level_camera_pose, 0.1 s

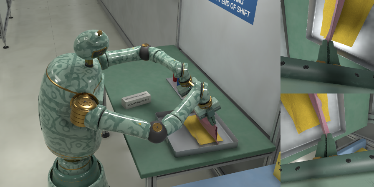R 351 913 1290, 40 91 12, 88 -42 24, 2. L 291 916 1495, 41 91 10, -87 42 -25, 3. Base. Camera 1048, 0 50 86, 100 0 0
R588728573540591512588458524002 L573729624541591510413542475003 B500500500

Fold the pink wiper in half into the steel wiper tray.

R582736571540591512588459524001 L567736623541591510413542475004
